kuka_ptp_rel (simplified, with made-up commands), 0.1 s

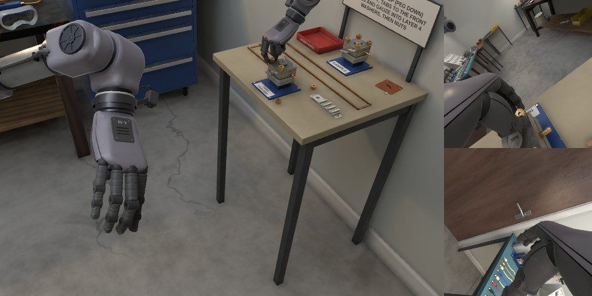R joints -17 26 135 159 94 -157, 339 -368 292, -13 -48 -87, 90 -41 10, 96, tips 15 -12 123, 26 105 124, 5 106 125, -16 106 122, -40 102 103. L joints -10 42 76 73 -95 -135, 219 495 102, 2 0 -100, 51 86 1, 10, tips 17 -35 124, 22 -60 125, 5 -58 125, -12 -43 56, -28 -41 51. Torso joints 734. Base. Camera 701 -661 797, -37 65 -66, 86 52 3

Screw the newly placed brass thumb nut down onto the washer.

R: PTP_REL {A1 -0.01, A2 -0.09, A3 0.00, A4 -0.06, A5 -0.02, A6 -0.05}
L: PTP_REL {A1 1.06, A2 -3.14, A3 0.76, A4 -9.51, A5 -4.27, A6 -10.06}
L: GRIP(0.0)
